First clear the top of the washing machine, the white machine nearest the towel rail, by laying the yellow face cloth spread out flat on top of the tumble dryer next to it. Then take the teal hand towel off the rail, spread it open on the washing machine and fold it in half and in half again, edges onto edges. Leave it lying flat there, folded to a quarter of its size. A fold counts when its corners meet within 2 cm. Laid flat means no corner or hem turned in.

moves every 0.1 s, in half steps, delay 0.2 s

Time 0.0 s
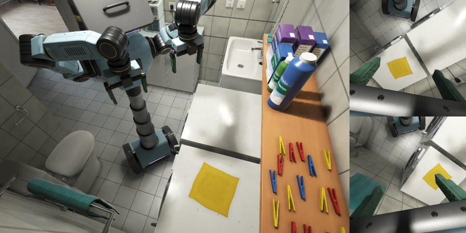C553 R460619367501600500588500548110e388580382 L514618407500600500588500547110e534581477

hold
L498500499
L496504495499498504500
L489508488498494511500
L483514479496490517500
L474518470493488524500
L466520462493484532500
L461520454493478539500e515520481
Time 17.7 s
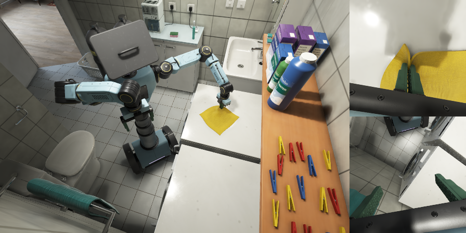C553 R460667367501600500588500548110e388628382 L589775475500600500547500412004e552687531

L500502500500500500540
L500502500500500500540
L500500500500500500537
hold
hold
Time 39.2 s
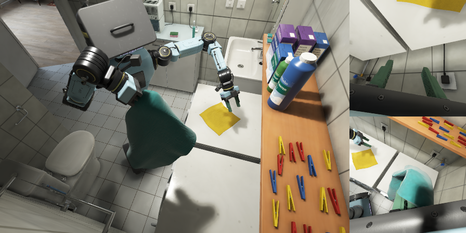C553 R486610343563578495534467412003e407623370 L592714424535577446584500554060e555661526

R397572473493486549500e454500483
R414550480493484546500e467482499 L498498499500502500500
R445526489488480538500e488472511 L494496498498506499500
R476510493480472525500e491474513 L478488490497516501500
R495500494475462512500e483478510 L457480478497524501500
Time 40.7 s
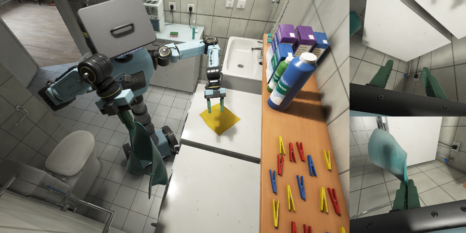C553 R464622334531589467594466495003e389617368 L556697406507572431599501510060e558663519

R499458497465462498500 L452486474497512501500e510504471
R498452496465462498500 L451486476498514499500e509500470
R496446495465464498500 L450486478498514499500
R497442498463464497500 L453488477499514502500
R497436498463464497500 L456488479499514502500
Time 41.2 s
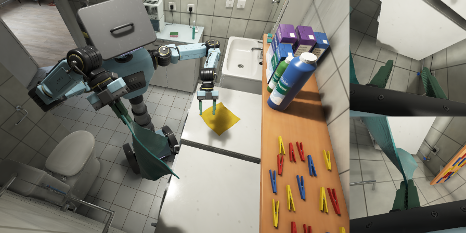C553 R464611333547575453587470539003e381617367 L542693399498570429600500498060e561665511

R496430499465464498500 L456488479497514501500
R492424497465464498500 L458490480497514501500
R493422500465464498500 L461492483497514501500
R492418502463464497500 L463492484497514501500
R492414502463464497500 L464494485497514501500
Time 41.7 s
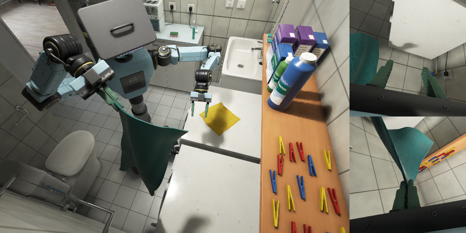C553 R462591333567555451564489576003e375616368 L529690393488569428599501483060e562667501

R489410502465464498500 L469496486497514501500
R491410503465464498500 L470496487497512501500
R492426504470470498500 L477498491500510500500
R493446503477480499500 L485498494500508500500
R497472501488490499500
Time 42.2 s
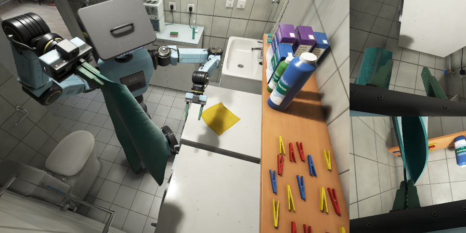C553 R460568334583540461537515592003e379610372 L521689389479567429596500472060e563668495

R498490499 L498500499
hold
R500500500
hold
R500504500 L499504502
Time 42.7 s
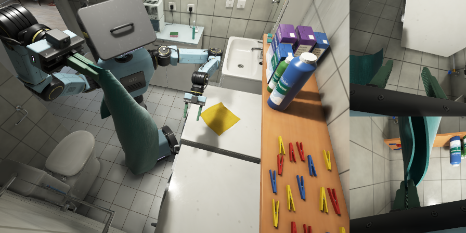C553 R459564334585537462533519593003e380608373 L520689389478567429595500470060e563668494

R500512500e496510502 L500512500e501506503
R500522500e498520503 L500522500e501518503
R500532500e499532502 L500532500e501532503
R500542500e495542497 L500542500e501540503
R500550500e493548493 L500550500e501542503
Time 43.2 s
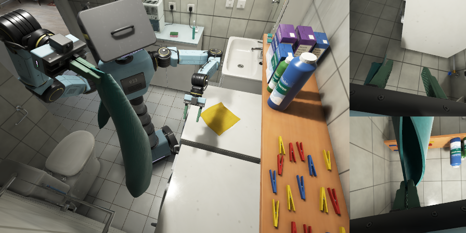C553 R459569334585537462533519593003e380613373 L520694389478567429595500470060e563672494

R500546500500498500500e496546495 L500544500e501542503
R500540500e500540500 L500538500e499540502
R499538502e502538501 L500538500e500540500
R499538502e500540500 L500540500e500540500
R500538500e500538500 L500538500e499540502
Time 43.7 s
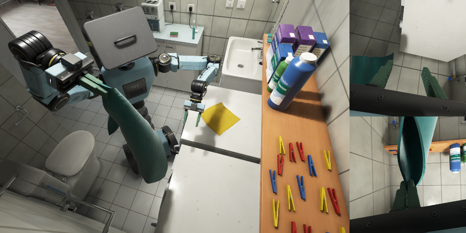C553 R459581334585537463532519593003e379625372 L520706389478567429595500470060e563683494

R500536500e502536501 L500536500e499538502
R500538500e500538500 L500538500e499538502
R500538500e500538500 L500538500e500538500
R500538500e500540500 L500538500e499538502
R500540500e500540500 L500540500e499538502
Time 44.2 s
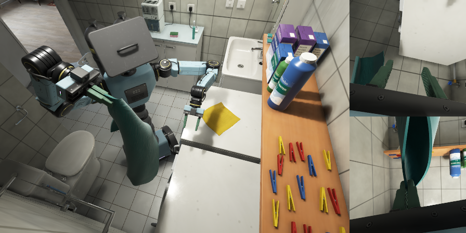C553 R459592334585537463532519593003e379635372 L520716389478567429595500470060e563694494

R502538501e500540500 L500540500e499540502
R500536500e500538500 L500538500e500538500
R500538500e499538502 L500536500e500536500
R500538500e501538503 L500536500e500538500
R499538502e502540501 L500540500e499540502
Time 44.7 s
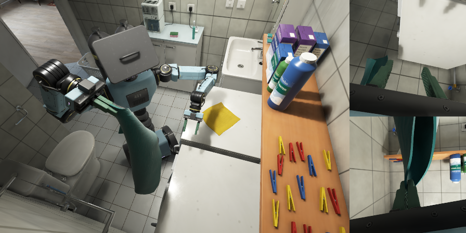C553 R459602333585537463532519593003e378646372 L520727389478567429595500470060e563704494

R501534503e504536505 L500536500e500540500
R500524500e508528510 L500524500e500534500
R500510500e507514507 L500510500e500520500
Re503506502
hold
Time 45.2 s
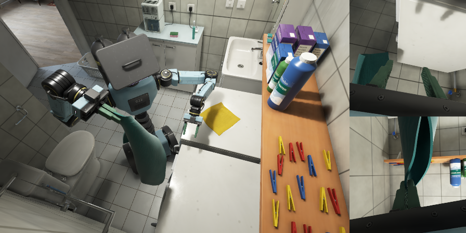C553 R459610334585537463532519593003e380654374 L520734389478567429595500470060e563713494

hold
hold
hold
hold
hold
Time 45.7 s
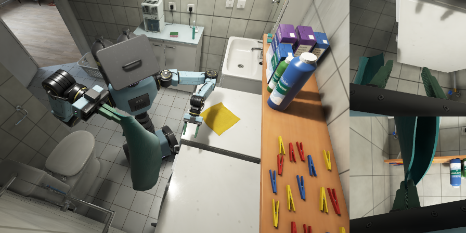C553 R459610334585537463532519593003e380654373 L520734389478567429595500470060e563713494

hold
hold
hold
hold
hold
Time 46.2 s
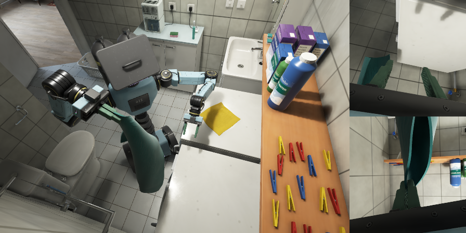C553 R459610334585537463532519593003e380654373 L520734389478567429595500470060e563713494

hold
hold
hold
hold
hold
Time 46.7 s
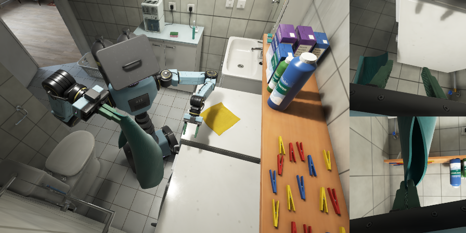C553 R459610334585537463532519593003e380654373 L520734389478567429595500470060e563713494

hold
hold
hold
hold
R500500500
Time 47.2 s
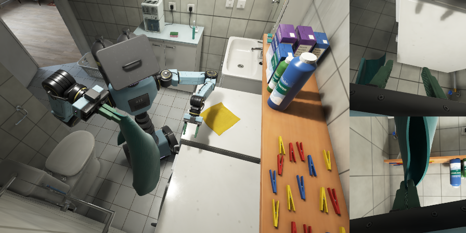C553 R459610334585537463532519593003e380654373 L520734389478567429595500470060e563713494

hold
hold
hold
hold
hold
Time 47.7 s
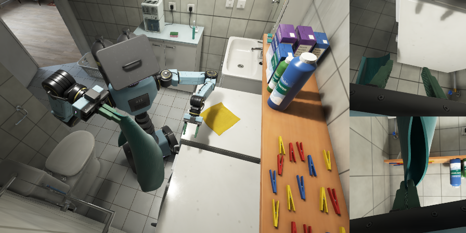C553 R459610334585537463532519593003e380654373 L520734389478567429595500470060e563713494

hold
hold
hold
hold
hold
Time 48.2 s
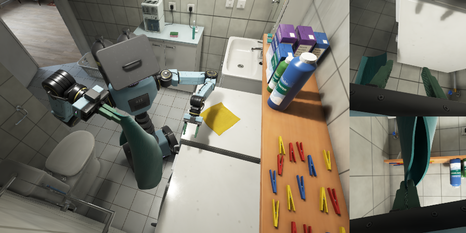C553 R459610334585537463532519593003e380654373 L520734389478567429595500470060e563713494

hold
hold
hold
hold
hold
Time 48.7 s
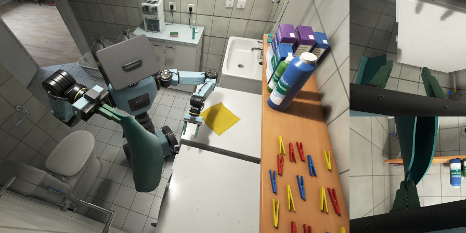C553 R459610334585537463532519593003e380654373 L520734389478567429595500470060e563713494

hold
hold
hold
hold
hold
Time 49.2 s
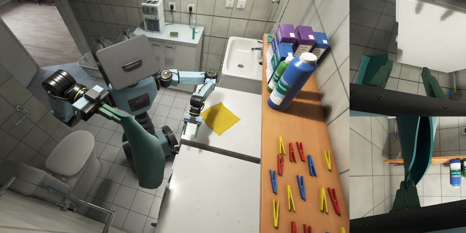C553 R459610334585537463532519593003e380654373 L520734389478567429595500470060e563713494

hold
hold
hold
hold
hold
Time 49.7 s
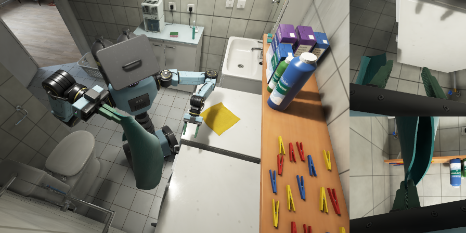C553 R459610334585537463532519593003e380654373 L520734389478567429595500470060e563713494

hold
hold
hold
hold
hold
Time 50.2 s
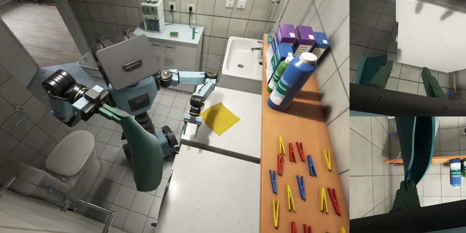C553 R459610334585537463532519593003e380654373 L520734389478567429595500470060e563713494

hold
hold
hold
hold
hold
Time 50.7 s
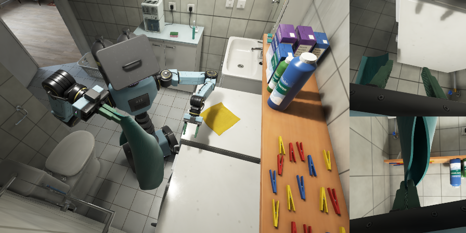C553 R459610334585537463532519593003e380654373 L520734389478567429595500470060e563713494

hold
hold
hold
hold
hold
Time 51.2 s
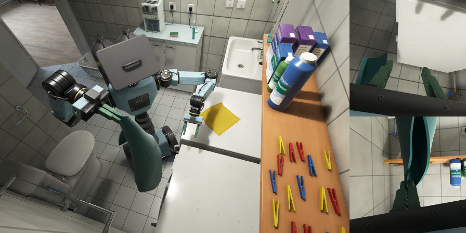C553 R459610334585537463532519593003e380654373 L520734389478567429595500470060e563713494

hold
hold
hold
hold
hold
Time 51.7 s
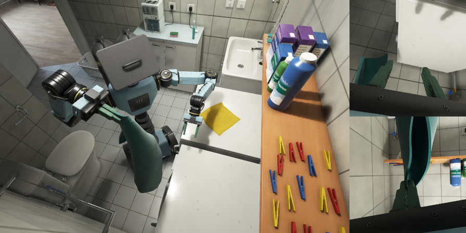C553 R459610334585537463532519593003e380654373 L520734389478567429595500470060e563713494

hold
hold
hold
hold
hold
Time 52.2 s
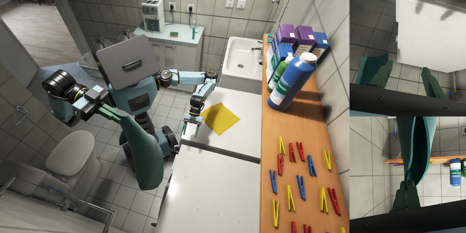C553 R459610334585537463532519593003e380654373 L520734389478567429595500470060e563713494

hold
hold
hold
hold
hold
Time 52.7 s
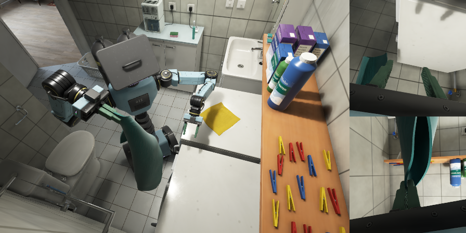C553 R459610334585537463532519593003e380654373 L520734389478567429595500470060e563713494

hold
hold
hold
hold
hold
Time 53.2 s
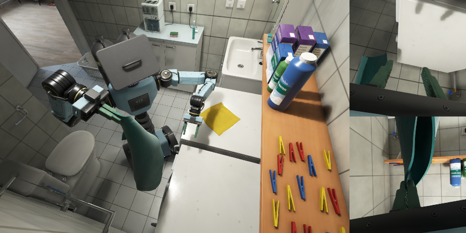C553 R459610334585537463532519593003e380654373 L520734389478567429595500470060e563713494

hold
hold
hold
hold
hold
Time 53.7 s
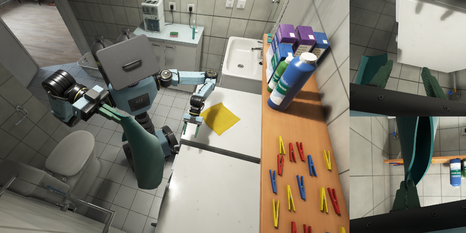C553 R459610334585537463532519593003e380654373 L520734389478567429595500470060e563713494

hold
hold
hold
hold
hold
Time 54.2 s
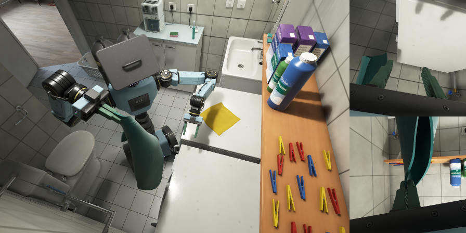C553 R459610334585537463532519593003e380654373 L520734389478567429595500470060e563713494

hold
hold
hold
hold
hold
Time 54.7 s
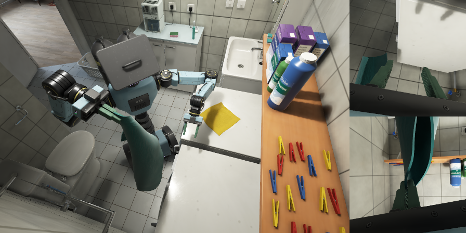C553 R459610334585537463532519593003e380654373 L520734389478567429595500470060e563713494

hold
hold
hold
hold
hold
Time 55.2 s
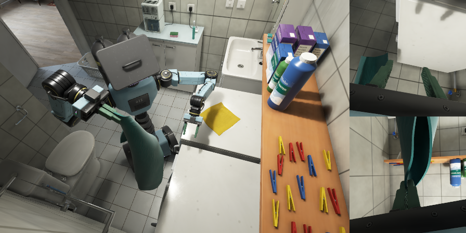C553 R459610334585537463532519593003e380654373 L520734389478567429595500470060e563713494

hold
hold
hold
hold
hold
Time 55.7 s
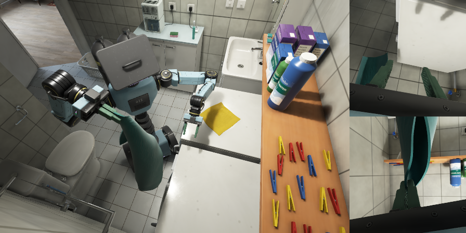C553 R459610334585537463532519593003e380654373 L520734389478567429595500470060e563713494

hold
hold
hold
hold
hold
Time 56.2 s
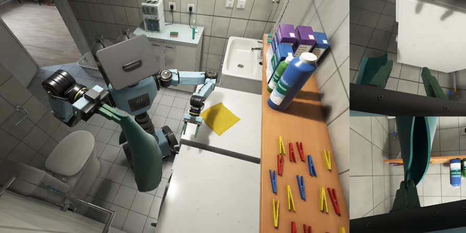C553 R459610334585537463532519593003e380654373 L520734389478567429595500470060e563713494

hold
hold
hold
hold
hold
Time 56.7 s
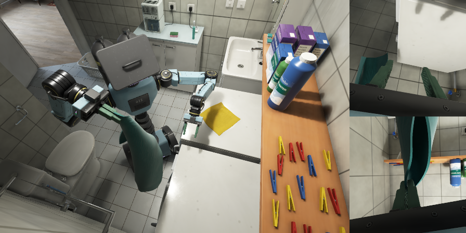C553 R459610334585537463532519593003e380654373 L520734389478567429595500470060e563713494

hold
hold
hold
hold
hold
hold
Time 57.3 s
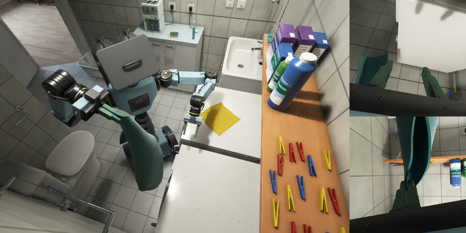C553 R459610334585537463532519593003e380654373 L520734389478567429595500470060e563713494

hold
hold
hold
hold
hold
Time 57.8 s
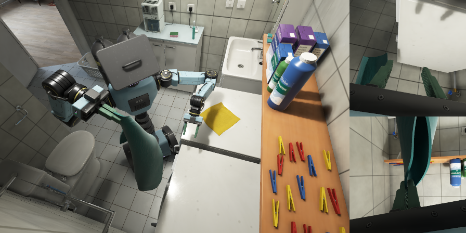C553 R459610334585537463532519593003e380654373 L520734389478567429595500470060e563713494

hold
hold
hold
hold
hold
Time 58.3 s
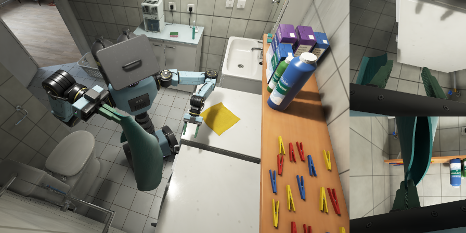C553 R459610334585537463532519593003e380654373 L520734389478567429595500470060e563713494

hold
hold
hold
hold
L498502499500502500505
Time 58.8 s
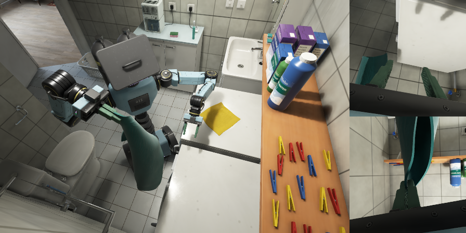C553 R459610334585537463532519593003e380654373 L520734389478567429595500470060e563713494

L491504489498508503500
L481508475495514504500
L470510460493520507500
L461514451492526509500
L458514449490530510500
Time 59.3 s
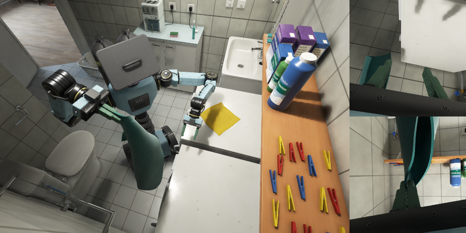C553 R459610334585537463532519593003e380654373 L516736384469564430592502461065e563716489

L457514453490530510500
L456512455490530510500
L454512458490530510500
L454510461490530510500
L455512464492530509500e478530444
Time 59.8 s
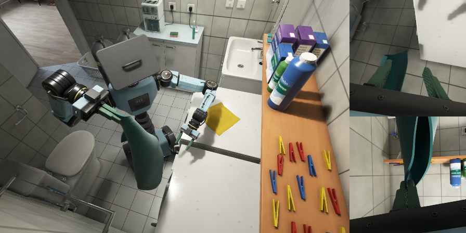C553 R459610334585537463532519593003e380654373 L504739371444554438577506436065e560724474

L455510467492530509500e477524445
L453510470490530510500
L453510470490530510500
L452510471490528510500
L452508474492528509500
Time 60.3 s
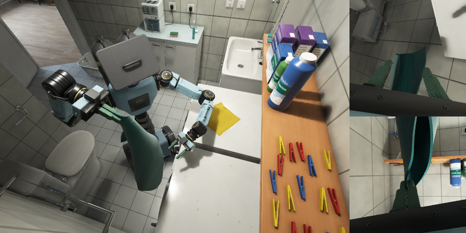C553 R459610334585537463532519593003e380654373 L492742362423543453555506416065e552732459

L453506477492530509500
L452506479490530510500
L453508480490530510500
L453504480492528509500
L452504481493522507500
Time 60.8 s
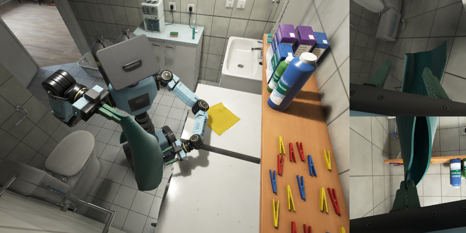C553 R459610334585537463532519593003e380654373 L479744356409532474528503404065e540739443

L451506483495514504500
L453506484e474498477
L453504487e483498486
L451504490e482504487
L450506495e482506490
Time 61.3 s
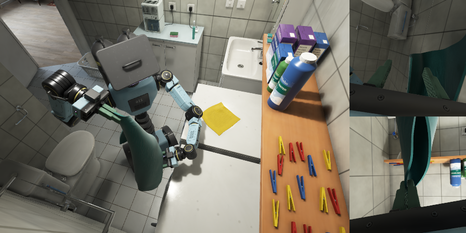C553 R459610334585537463532519593003e380654373 L466745351405527484517500401065e530739433

L451506498e484506491
L461504497
L470502498
hold
L497500501
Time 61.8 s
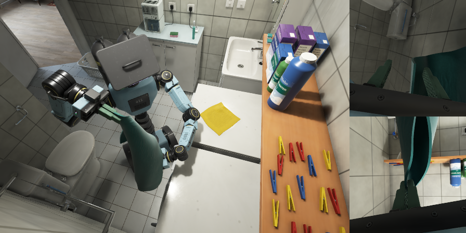C553 R459610334585537463532519593003e380654373 L455746350405528483517500401065e526740431

hold
L500500500500500500460
L500500500500500500460
L500500500500500500460
L500500500500500500460
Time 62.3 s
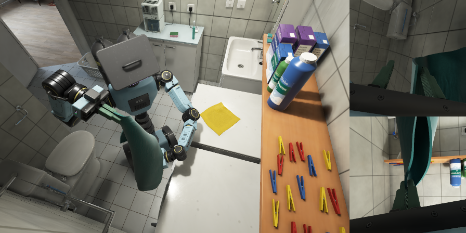C553 R459610334585537463532519593003e380654373 L454746350405528483517500401041e525741431

hold
hold
hold
hold
hold
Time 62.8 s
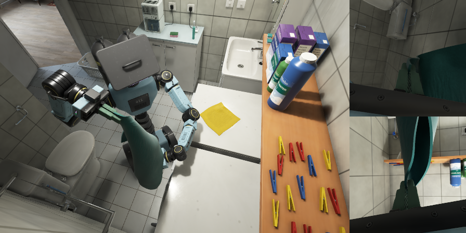C553 R459610334585537463532519593003e380654373 L454746350405528483517500401003e525741431

hold
hold
hold
hold
hold
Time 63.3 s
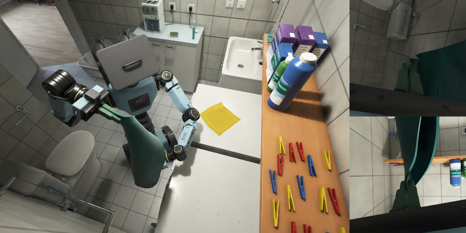C553 R459610334585537463532519593003e380654373 L454746350405528483517500402003e525741431

hold
hold
hold
hold
hold
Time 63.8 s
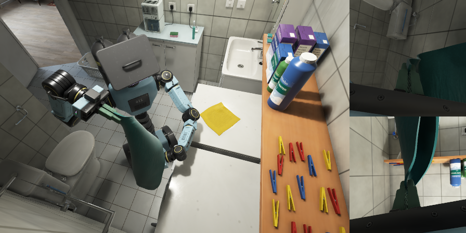C553 R459610334585537463532519593003e380654373 L454746350405528483517500402003e525741431

hold
hold
hold
hold
hold
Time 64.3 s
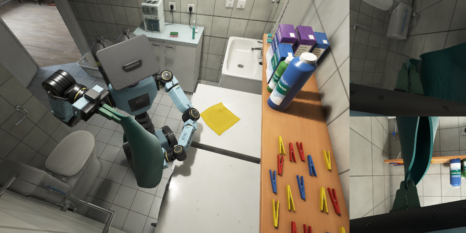C553 R459610334585537463532519593003e380654373 L454746350405528483517500402003e525741431

hold
hold
hold
hold
hold
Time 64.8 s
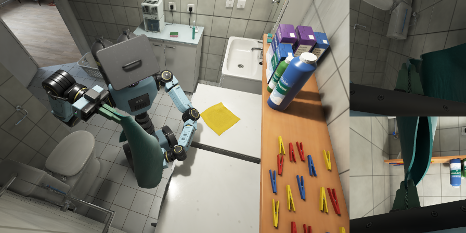C553 R459610334585537463532519593003e380654373 L454746350405528483517500402003e525741431

hold
hold
hold
hold
hold
